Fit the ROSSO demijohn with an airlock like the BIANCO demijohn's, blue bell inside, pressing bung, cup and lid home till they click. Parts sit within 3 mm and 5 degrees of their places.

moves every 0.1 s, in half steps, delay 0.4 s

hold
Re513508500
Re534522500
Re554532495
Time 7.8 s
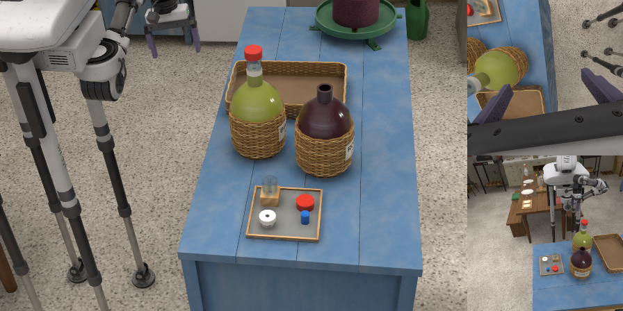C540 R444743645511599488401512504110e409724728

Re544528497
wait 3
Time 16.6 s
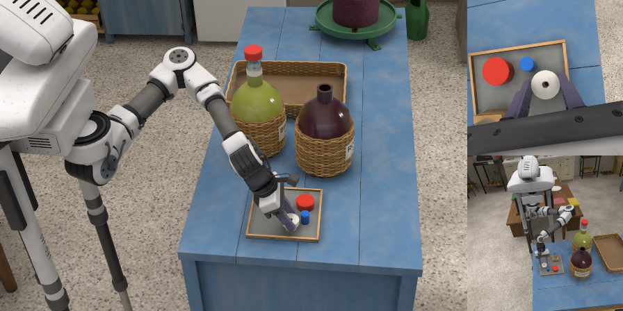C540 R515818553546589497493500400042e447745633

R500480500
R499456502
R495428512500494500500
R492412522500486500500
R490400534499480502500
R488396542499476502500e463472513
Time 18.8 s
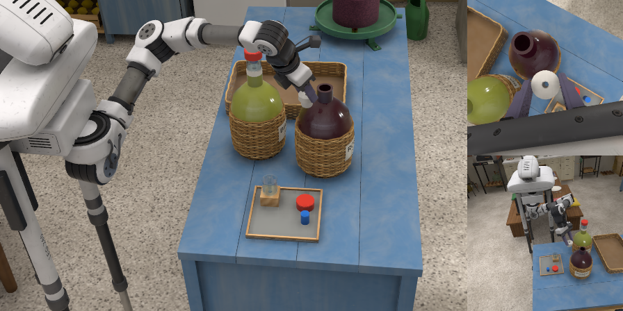C540 R531752604538589525556500417042e434724633

hold
hold
R511506512
R524512525
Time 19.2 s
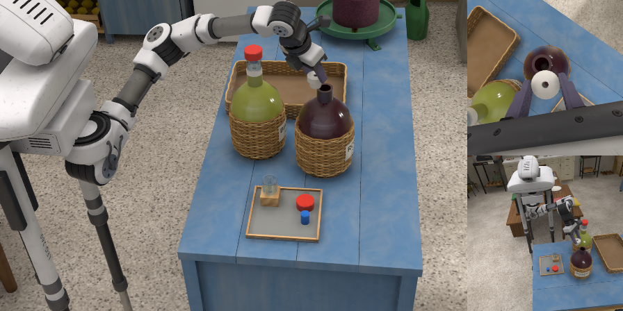C540 R537746613536589529564500423042e439725631

R531516531
R531518531
R520520522
R511522512
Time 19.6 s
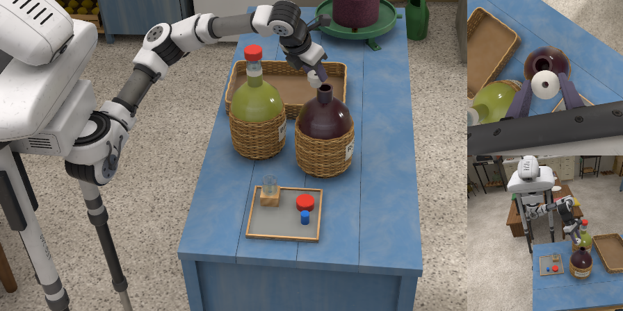C540 R537746614536589529564500423042e439726631

R503524505
R502524501
R500526500
R500524500
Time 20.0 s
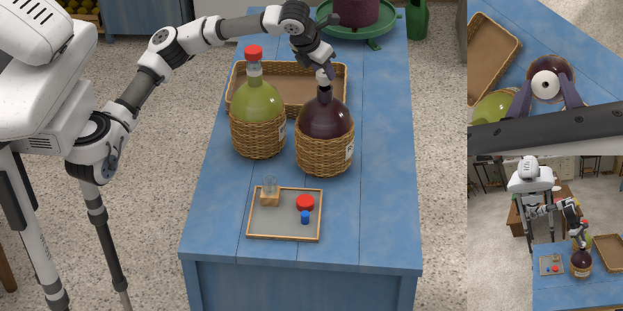C540 R543750620536589529564500423042e442728630

R500516500
hold
hold
hold
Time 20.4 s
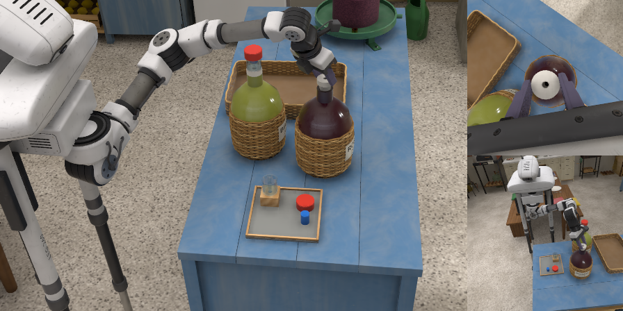C540 R543755620536589529564500423042e442730631

R500506500502506501507
R500512500502514501500
R500510500500526500500
R500504500498534499500
R500504500498538499500
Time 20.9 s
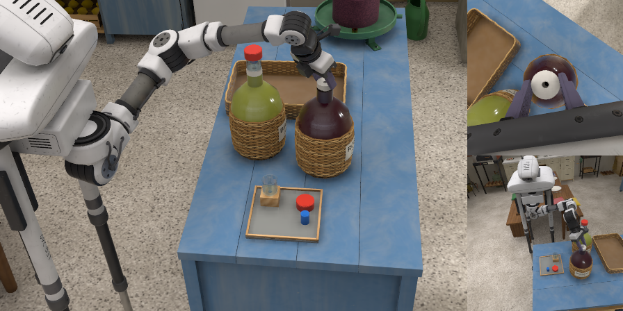C540 R543757620536589529564500423042e442731632

R501504498500538500500
R503504500500540500500
R501504498500540500500
R500504500500540500500
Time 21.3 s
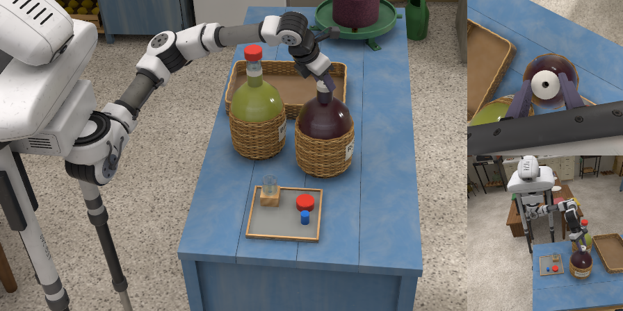C540 R543758620539589525553500415042e439734635

R501504498500538500500
R503504500500538500500
R501504498500540500500
R501504498500540500500
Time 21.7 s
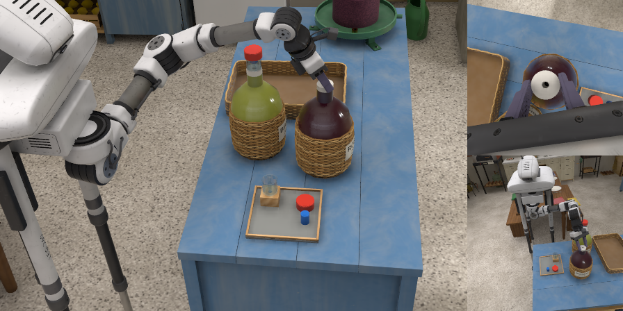C540 R544758620545588512524500403042e437738638

R500502500499540502500
R501502498499540502500
R501502498498540499500
R500502497500538500500
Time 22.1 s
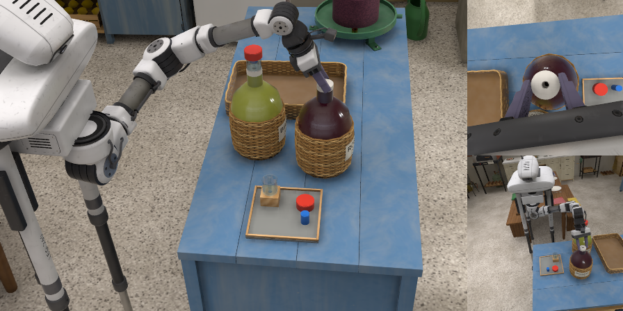C540 R544758619547588499497501400042e436741639

R498502499500536500507
R500502500500524500500
R501502498
R501502498500502500500
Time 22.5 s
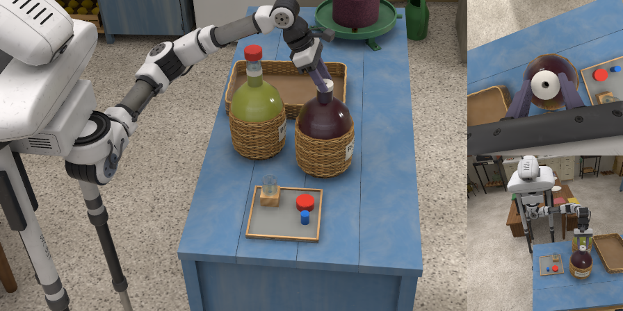C540 R544758619545588486469500405043e437745639

hold
hold
R501502498500500500507
hold
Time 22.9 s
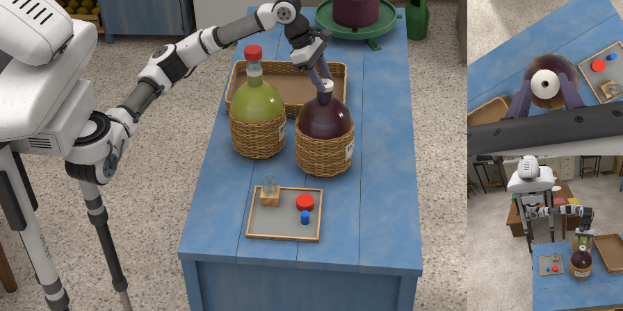C540 R543758619542588479454500411042e439746639

hold
R501504498499500502490
R503508500
R503510500
R503514500
R504524501499500504500
R506532499
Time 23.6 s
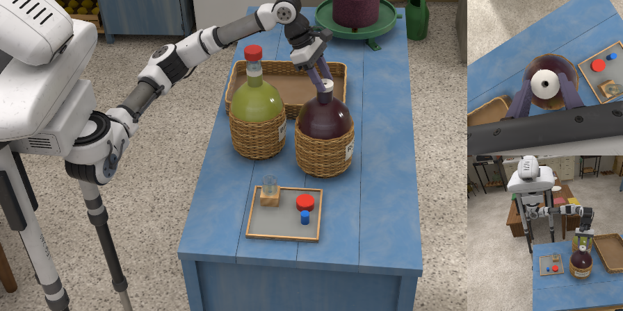C540 R543758619541588479454500411041e439746639

R506534499
hold
R506534499499500507500
R506532499
R506522499501500506500
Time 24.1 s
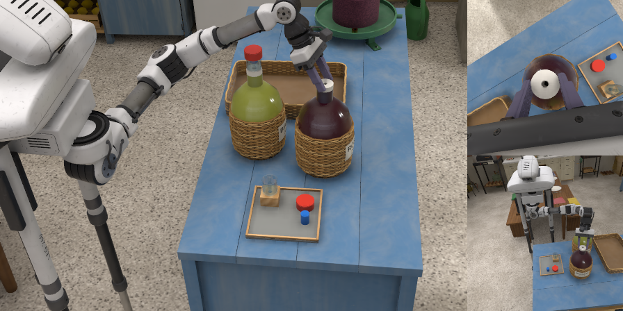C540 R543759619542588478454500411041e439746639

R503512500500500503500
R503506500
R501500498502500501500
R501498498
R501494498501500498500
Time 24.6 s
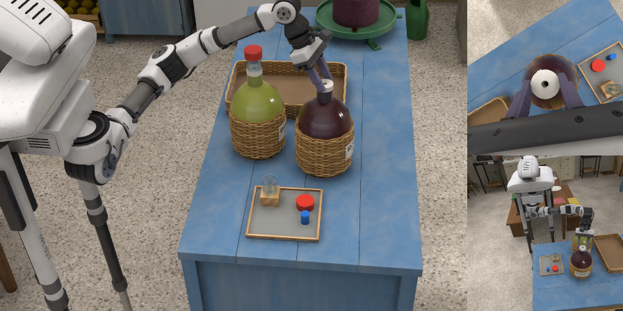C540 R543759619542588478454500411041e439746639

hold
hold
R501494498501500498518
hold
hold
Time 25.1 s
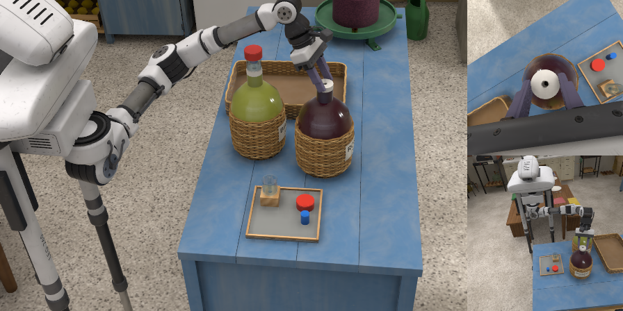C540 R543759619541589479454500411041e439746639

hold
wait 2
R499498502
R490482502
R479468503498498499493
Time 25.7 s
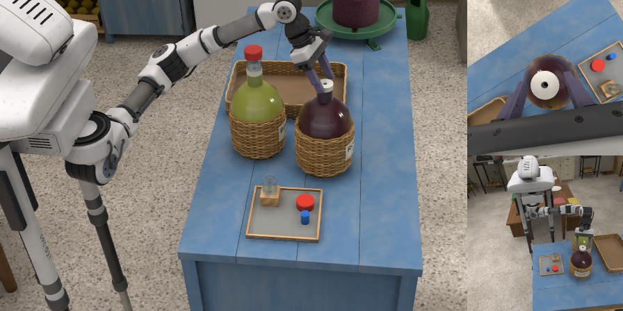C540 R543758619542589479454501411059e439745639

R448470503500490500500
R419486500499482502500
R407510490500472503500
R413532477499466502500
R425556459500468503500e436526527
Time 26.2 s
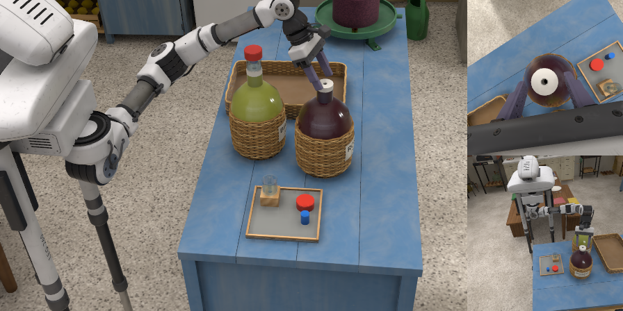C540 R542755619542588479454501411059e437744639

R435572446500472503500
R447580438500476503500
R454584436499478502500
R458586434499480502500
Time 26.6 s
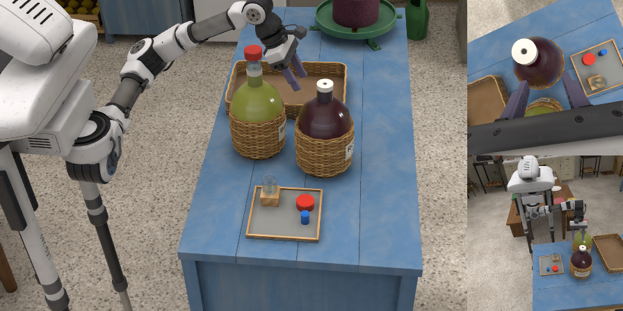C540 R524755617545588487471501404052e421745646

R463586435499480502500
R464586434500478503500
R467586433500476503500
R467582436500476500500
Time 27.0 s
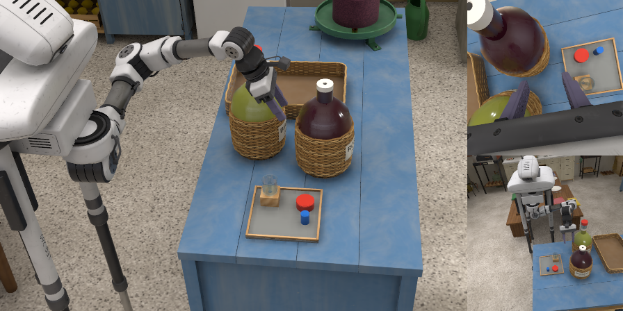C540 R513771605546589495489501401052e413750650

R469574443500478500500
R476558457500484500500e533520491
R484540469500488500500e525514495
R491522482e514506496
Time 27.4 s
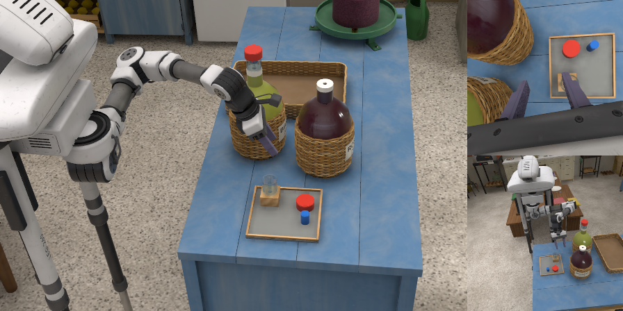C540 R506786593545589501502500400052e414753650

Re504502498
hold
hold
hold
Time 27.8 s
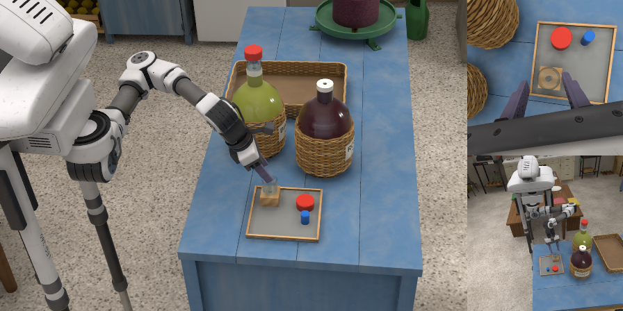C540 R500801581545589507516500401052e420756649

hold
R504514501
R510528503
R513538503
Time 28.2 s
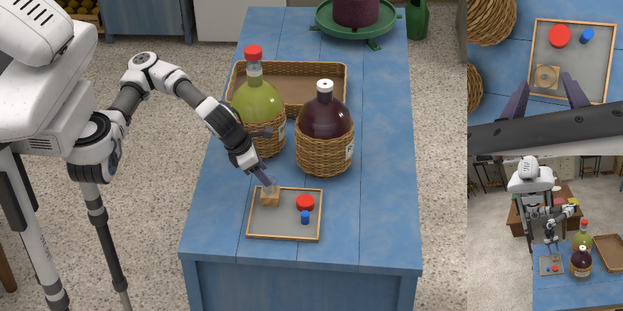C540 R500802580545589508517500401052e420756648

R513540503
R513536503
R510530503
R506518499
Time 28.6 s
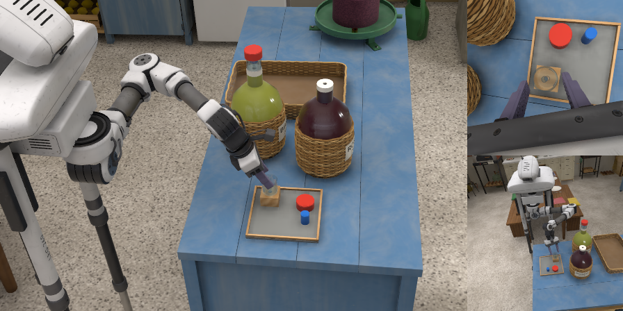C540 R501804581545589508517500402052e421757648

R503508500
hold
R500500500502500501493
hold
